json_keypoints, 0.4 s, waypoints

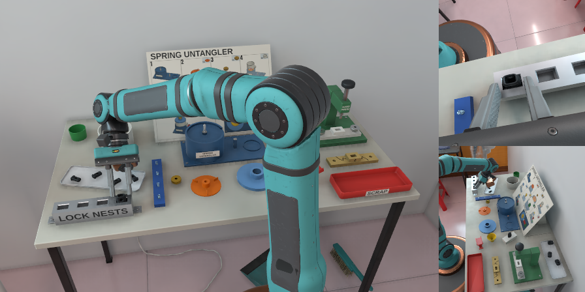R 437 330 62, -64 13 -76, 21 98 -1, 33. Base. Camera -351 371 771, 74 -30 -60, -38 -93 0
{"arm": {"points": [513.3, 314.6, 152.8, 431.0, 304.4, 62.2, 442.1, 355.9, 61.6]}, "base": [0.0, 0.0, 0.000]}

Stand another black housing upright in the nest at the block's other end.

{"arm": {"points": [531.7, 303.5, 178.0, 450.4, 293.6, 86.5, 461.5, 345.1, 86.2]}}
